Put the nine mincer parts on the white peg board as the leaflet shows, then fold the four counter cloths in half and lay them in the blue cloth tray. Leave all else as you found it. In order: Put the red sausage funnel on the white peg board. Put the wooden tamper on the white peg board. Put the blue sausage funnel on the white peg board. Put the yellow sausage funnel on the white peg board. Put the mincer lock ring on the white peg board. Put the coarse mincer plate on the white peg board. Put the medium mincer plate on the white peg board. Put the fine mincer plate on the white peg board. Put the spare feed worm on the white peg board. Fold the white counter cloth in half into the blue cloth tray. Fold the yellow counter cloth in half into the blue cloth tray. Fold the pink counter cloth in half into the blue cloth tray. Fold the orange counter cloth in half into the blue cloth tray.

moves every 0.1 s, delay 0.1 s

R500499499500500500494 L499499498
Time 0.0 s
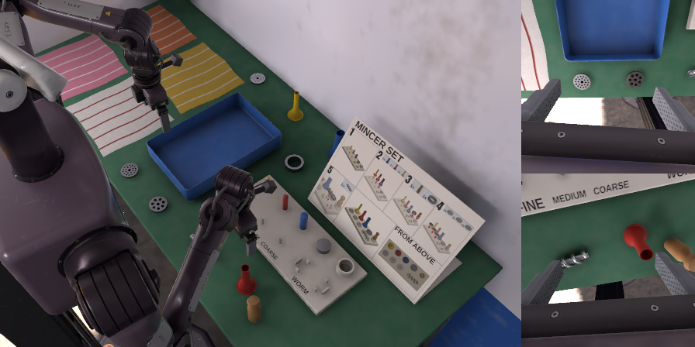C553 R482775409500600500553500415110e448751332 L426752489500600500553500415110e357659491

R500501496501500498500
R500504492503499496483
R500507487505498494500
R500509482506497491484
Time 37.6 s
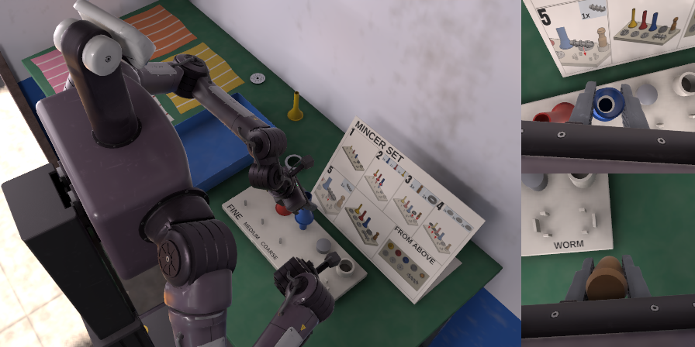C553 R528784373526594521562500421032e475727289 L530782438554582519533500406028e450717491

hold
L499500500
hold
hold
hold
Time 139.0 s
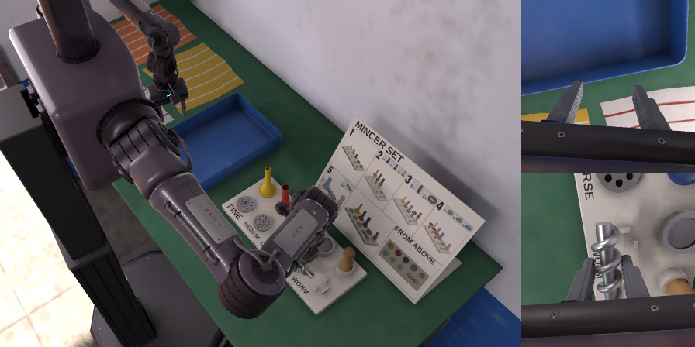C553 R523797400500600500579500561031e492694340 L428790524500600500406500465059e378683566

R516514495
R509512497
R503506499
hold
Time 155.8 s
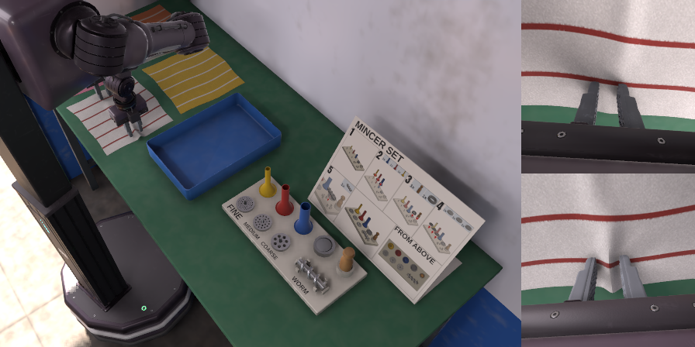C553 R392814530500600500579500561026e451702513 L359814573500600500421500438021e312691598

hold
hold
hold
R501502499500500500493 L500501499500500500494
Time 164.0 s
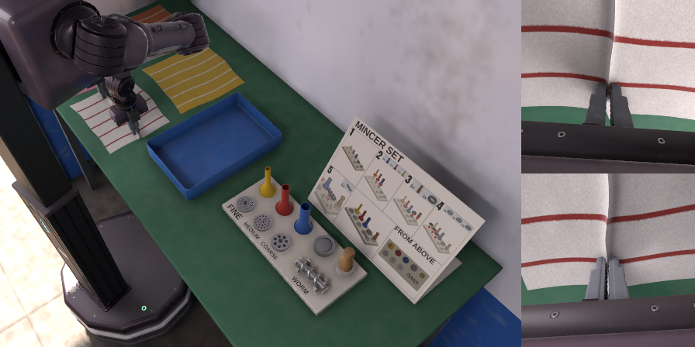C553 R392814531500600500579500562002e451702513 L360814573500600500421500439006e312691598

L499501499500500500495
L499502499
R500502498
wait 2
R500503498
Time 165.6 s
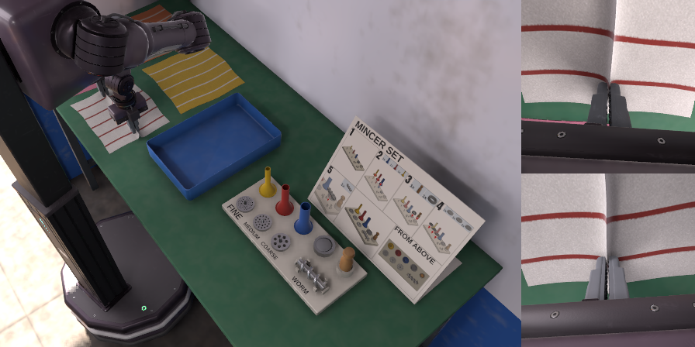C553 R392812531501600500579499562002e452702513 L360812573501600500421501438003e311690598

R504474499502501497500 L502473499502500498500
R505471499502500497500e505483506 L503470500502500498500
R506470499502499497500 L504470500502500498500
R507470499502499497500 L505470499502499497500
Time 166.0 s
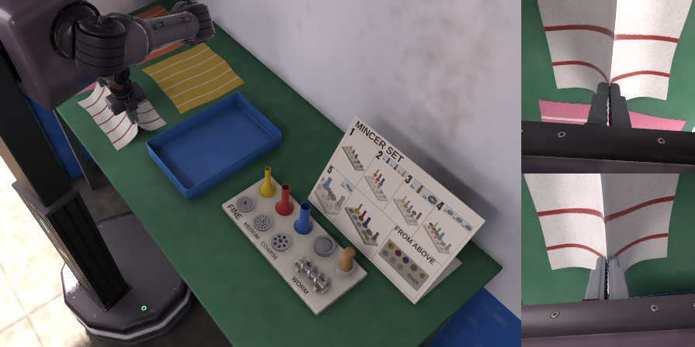C553 R394800531504600504579494561002e455696514 L361799574505600503421506438003e304684598

R510470499503499496500 L507470498503498496500
R511470498503499495500 L508470497504498496500e492488499
R512471498503498495500e502478506 L508471496504498496500
R513472498503497495500e498466511 L509472496504498496500
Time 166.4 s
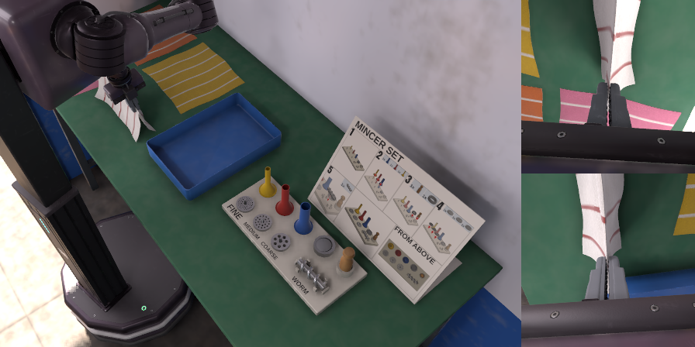C553 R398786531510599508577487562002e458688515 L364786573511599508424513437003e299679596

R514473497503497496500e499457511 L510472494503497496500
R516474497503496496500e503462505 L510474492503495497500
R521479496502493498500e514472492 L511479488502493499500
R526484495500491500500 L513484484501491500500
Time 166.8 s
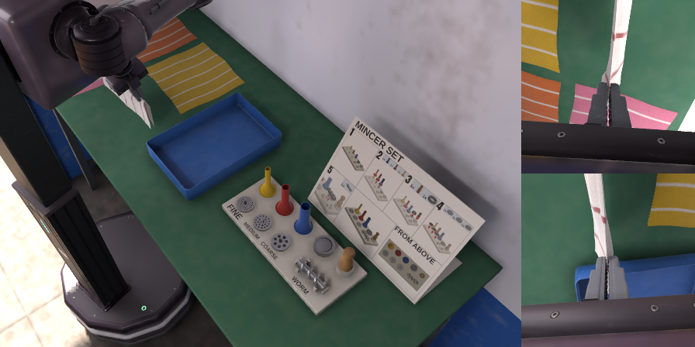C553 R405774531515598514572480566002e458672519 L368774570515598513429520433003e298676597

R529489495499489501500e532487474 L515489481499489501500
R530493495498488501500e533493469 L515492479498488502500
R529495495497487502500e530490467 L514494477498487503500
R529497495497487502500 L514496475497486503500e558498506
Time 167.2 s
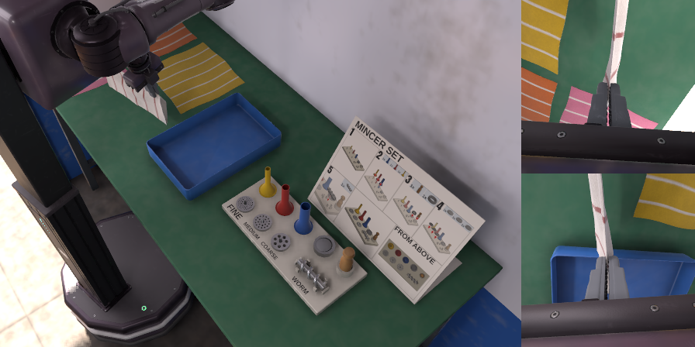C553 R418770529511598514560482578002e471665508 L375769562511598514440518422003e315677602

R528497496497487502500 L514498474496486503500e559489503
R528497496496486502500 L515497475496486503500e556484498
R528498497496486502500 L516497474496486503500e551484495
R528498497496486502500 L517497474496486502500e546486489
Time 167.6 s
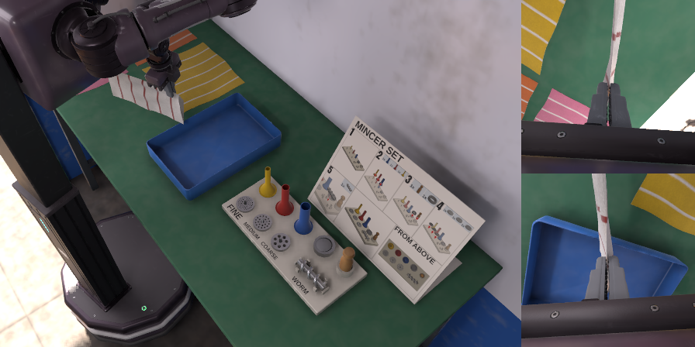C553 R431769528505599510543489590002e481660494 L382769552505599510458511410003e341674603

R527497498496486502500 L517498474496486502500e539490489
R525498498496487501500e508498480 L517498474495486501500e532490488
R524498498495487501500e507505482 L518498474495487501500e526495489
R523498497495487500500e506507485 L518498475495488501500e521503490
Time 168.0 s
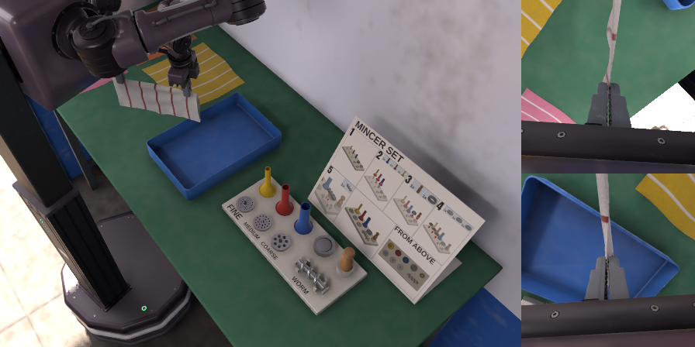C553 R443768527500600504524496597002e486657483 L391768540501600504478504403003e359669598

R522499497495488500500e504502490 L518499475495488501500
R522499497495489500500e503503492 L519499475495488500500
R521499496495489500500e502505494 L520499475494489500500
R520499495494489500500e501502498 L520499475494489500500
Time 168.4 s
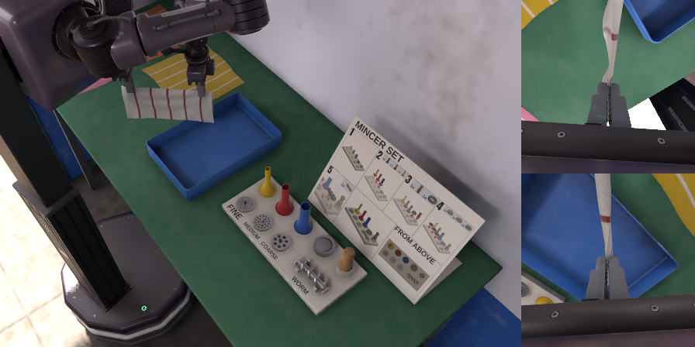C553 R453768526499600497505503600002e488659477 L400767529499600496496496400003e369671593

R520499496494489499500 L520499475494489500500
R519500496494489499500 L520500476494489499500
R518500495494490499500 L520500476494490499500
R518499495494490499500 L520499476494490498500
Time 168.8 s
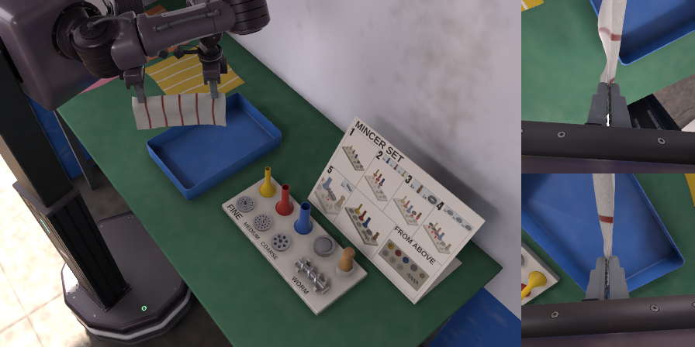C553 R463768524501599487489513599002e488658477 L410767519501599487512487402002e374676589

R518499495495490499500 L520500477495490498500e506516492
R517500495495490498500 L521500477495490499500e507515491
R516500495494490498500 L522500477494490499500e508511490
R516499495494490498500 L522500477494490498500
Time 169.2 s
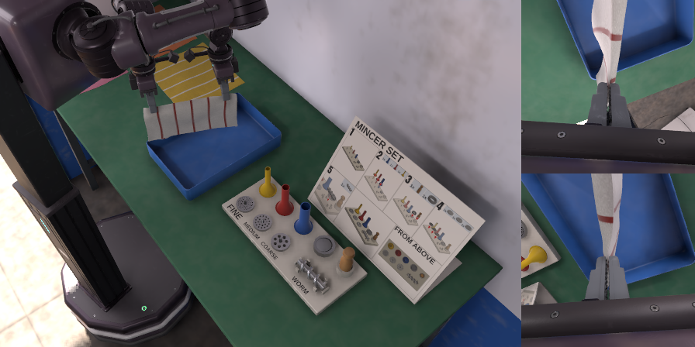C553 R471768522506598480474521594002e487657480 L420768508505598479527479406002e379682584

R516499495495490498500 L522499478495490497500
R515499495495490498500 L522499478495490497500
R515500494495490497500 L522500478495490497500
R515500494495490497500 L522500478495490497500
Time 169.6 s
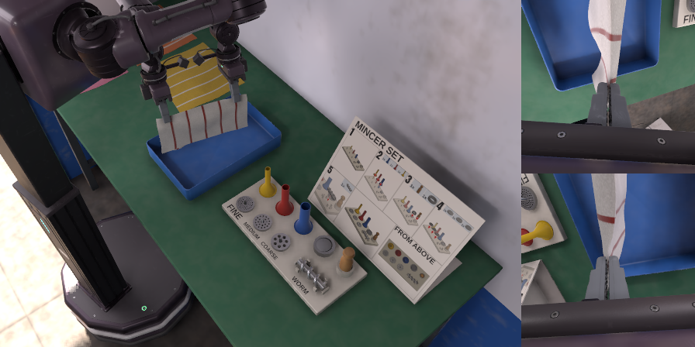C553 R479768520512596473461529587002e486656483 L430768499512596473540470413002e383687579

R515499494495491497500 L523499478494491497500e503518487
R513499494495491497500 L523499479495491497500e499526485
R512499495495491497500 L520500481496491497500e498527484
R509499495496492497500 L516500484497492497500e498522486
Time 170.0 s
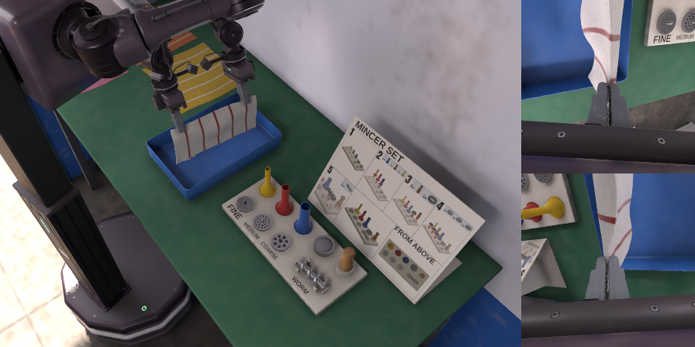C553 R486769518520593468450538578002e484655486 L441768489520593468551462423002e385695572

R507499496497494498500 L513499488497494497500e498516490
R505500497498496498500 L509499491498496498500e498511492
R502500499499498499500 L504499496499498499500
R499499499 L500499499
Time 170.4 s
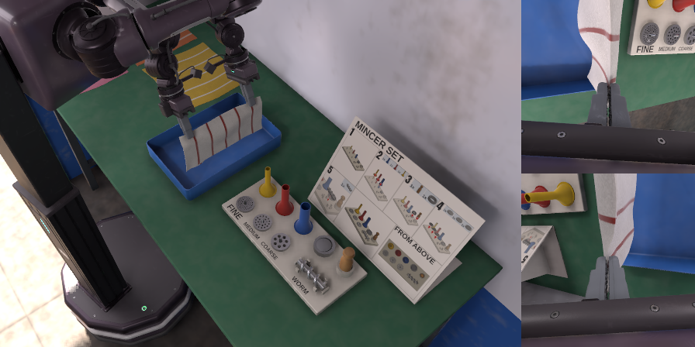C553 R490769516526591466445542572002e484655488 L447768484525591466556458428002e384702567

hold
hold
hold
hold
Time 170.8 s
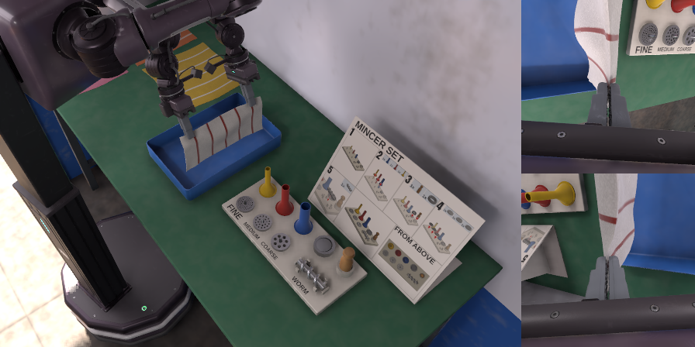C553 R490769516525591466445542572002e484655488 L447768484525591466556458428002e384703566

R498499500 L498500500
L497500500
R497499500
L498499500
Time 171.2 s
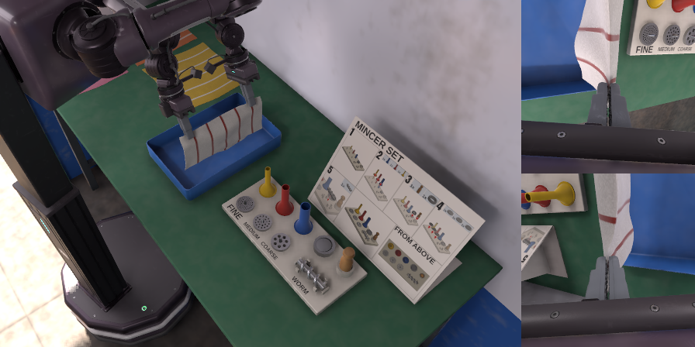C553 R490769516525591466445542572002e484655488 L447768484525591466556458428002e384703566

R498499500
hold
hold
hold
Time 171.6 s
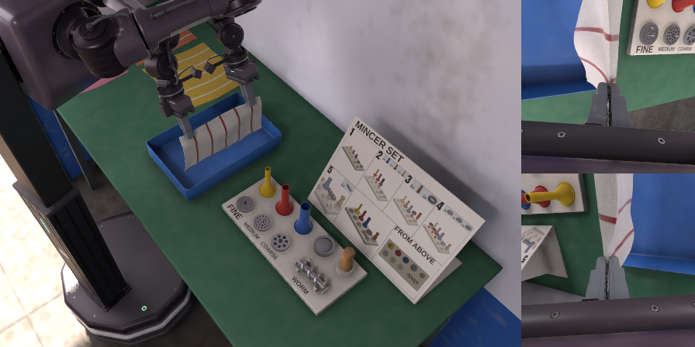C553 R489769516525591466445542572002e484655488 L447768484525591466556458428002e384703567

hold
hold
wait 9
R499502500 L499502500
R499505500 L499506500e496509498
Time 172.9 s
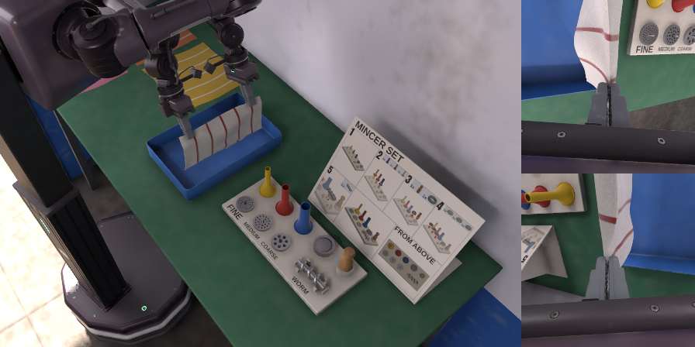C553 R489769516525591466445542572002e484655488 L447768484525591466555458428002e384703566

R500508499 L499509499e494513496
R500511499 L500511500e494512496
R500513500 L500513499e492514494
R500515500 L500516499e491516493
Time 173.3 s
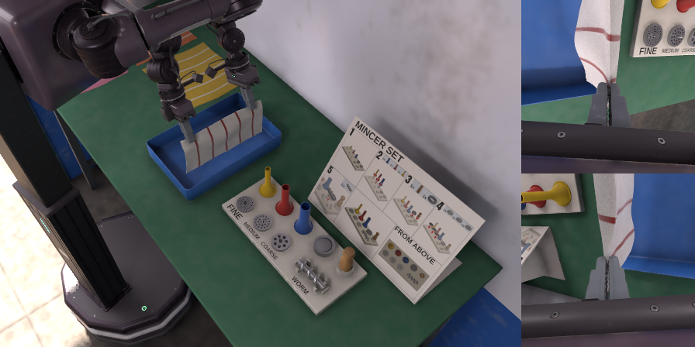C553 R490774516525591466445542572002e483658489 L447773484525591466555458428002e382707565

R499516500e501517501 L500516499e493512495
R499516500e502519499 L499516500
R499515501e500519502 L498516501500500499500
R497515504e499519503 L496516503e497503501
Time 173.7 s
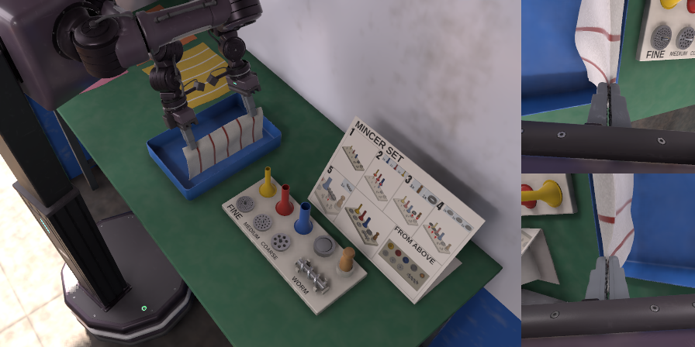C553 R490781516525591466445542572002e484664490 L448780484525591466555458428002e379713562

R494514506e497517506 L494514506e493503503
R492513507 L493513508e492504504
R491513508 L492513508
R492512509 L492512508
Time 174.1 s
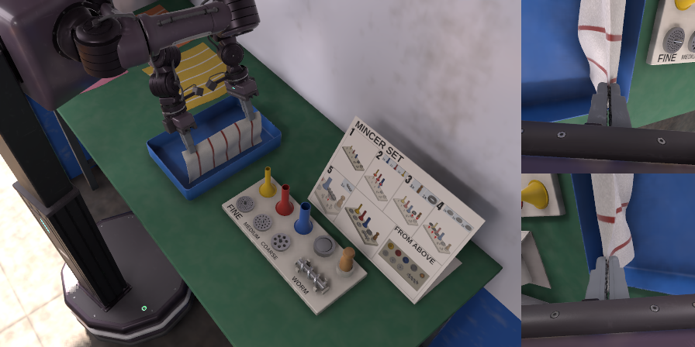C553 R488788519525591466445542572002e482671492 L446787487526591466555457428002e376715564

R492511509 L492512508
R492511509 L492512509
R492511509 L491511510
R491511509 L491511510
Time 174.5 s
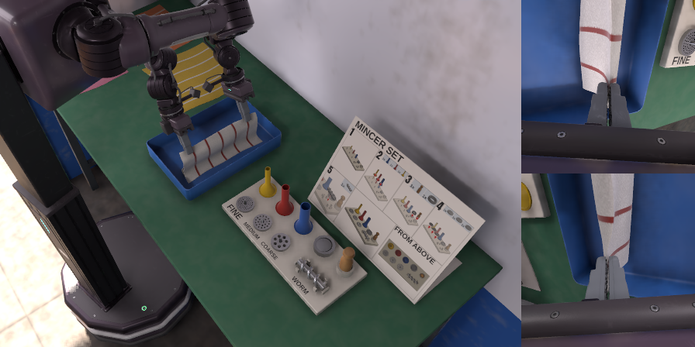C553 R485793523525591466445542572002e479676497 L443793491526590466555457428002e372716566

R491511510 L491511510
R491511510 L491511510
R491510509 L491511509
R491510509e491517506 L491511509e494499506
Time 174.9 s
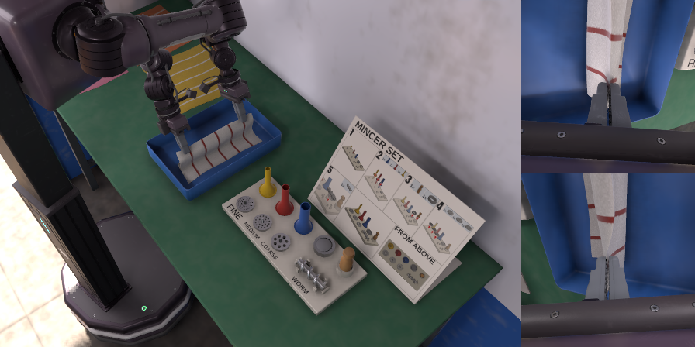C553 R482799528525591466445542572002e475681502 L439798495526590466555457428002e368718569

R492511510 L491512509
R492511509 L492511510
R491510510 L491511510
R491511509 L491511510
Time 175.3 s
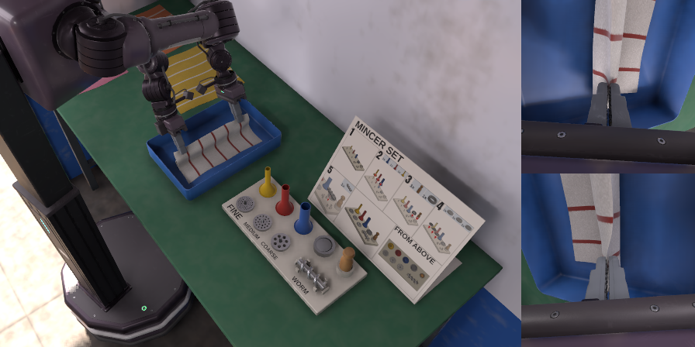C553 R479804532525591466445542572002e470687505 L436803500526590466555457428002e364718571

R491511509 L491512510
R491510510 L492511509
R492509509 L492510509
R493508507 L493508507
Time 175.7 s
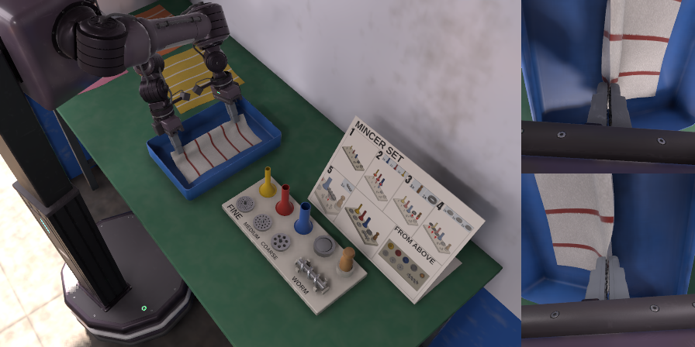C553 R475809537525591466445542572002e464692509 L432809504526590466555457428002e361719573

R495506505e489512502 L494506505
R496504503e492511500 L496504504
L498502502
hold
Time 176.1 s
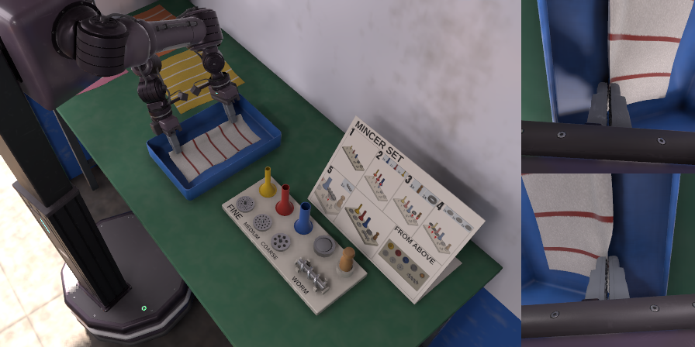C553 R473812539525591466445542572002e459697510 L430811507526590466555457428002e358719574

R499499499
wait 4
R500499499 L500499499
hold
L500500499
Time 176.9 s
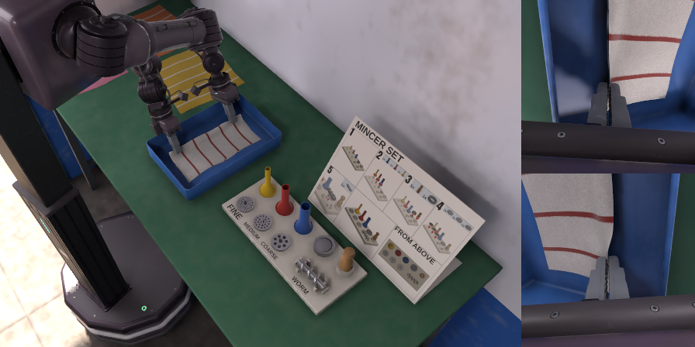C553 R473812539525591466445542572002e459697510 L431811506526590466555457428002e358719574

hold
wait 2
R499499499500500500516 L499499499500500500516
hold
hold
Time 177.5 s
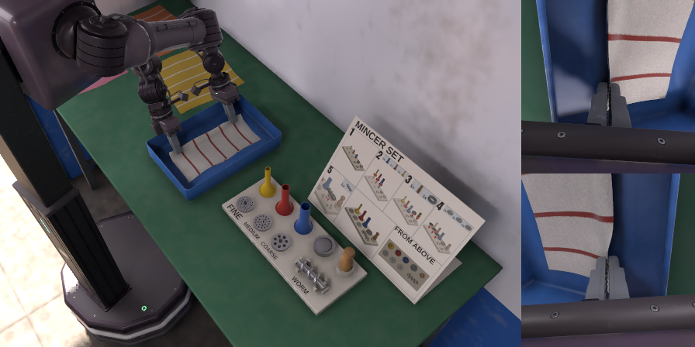C553 R473812539525591466445542572002e459697510 L431811506526590466555457428002e358719574

hold
hold
R499499499 L499500500
hold
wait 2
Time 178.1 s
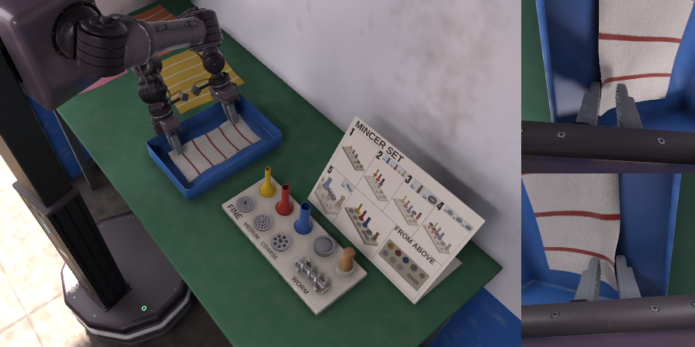C553 R473812539525591466445542572018e459697510 L431811506526590466555457428018e358719574

R498496500 L498496501
R497492501 L497493502
R497489503 L497490503e500494507
R495487503 L496487504
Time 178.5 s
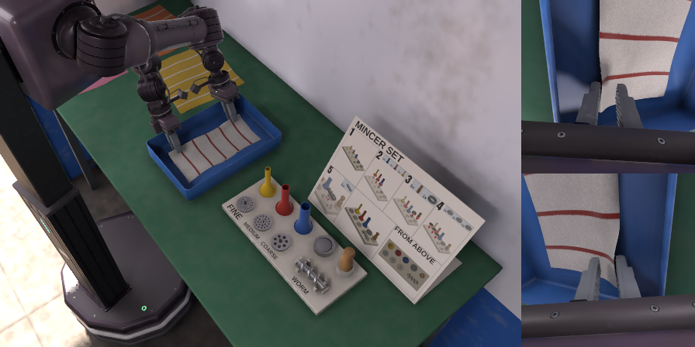C553 R473810540525591466445542572018e460696510 L430809507526590466555457428018e358719575

R495484504 L495485505
R495482505 L494483505
R494482505 L494482506
R494482505 L495483506
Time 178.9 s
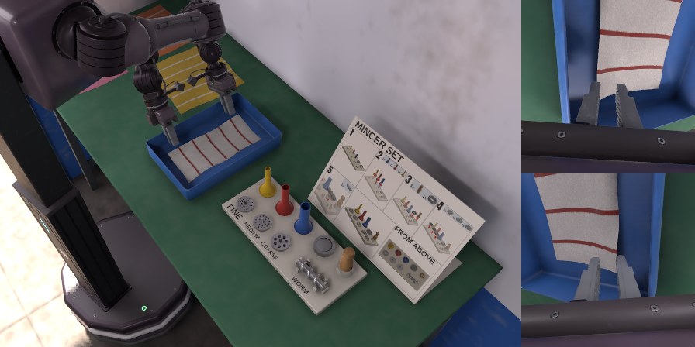C553 R471803542525591466445542572018e462692511 L428803509526590466555457428018e356716579

R495484505 L495485505
R496485504 L495487503
R496489503 L496489503e500493506
R497492502 L498492502
